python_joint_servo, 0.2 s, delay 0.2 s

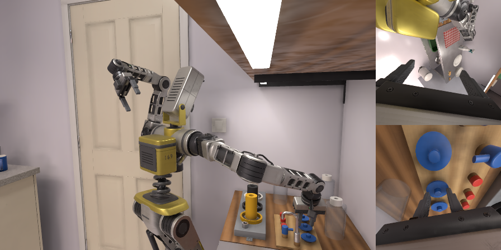R joints 99 112 -117 91 -75 62 114, 266 -569 42, 27 21 -94, -63 78 0, 38. L joints 166 -8 -3 93 131 -98 -10, -171 33 558, 2 -64 -77, -1 -77 64, 110. Torso joints 400. Base. Camera -757 -964 586, 67 73 -12, 73 -68 -2
right.servo_j([1.735, 1.951, -2.044, 1.592, -1.307, 1.084, 1.998])
right.gripper.move(0.038)
left.servo_j([2.891, -0.135, -0.047, 1.625, 2.288, -1.711, -0.168])
left.gripper.move(0.110)
torso.move(0.400)
base.move(0.000, 0.000, 0.000)

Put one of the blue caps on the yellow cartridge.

right.servo_j([1.734, 1.948, -2.049, 1.589, -1.304, 1.077, 1.995])
right.gripper.move(0.010)
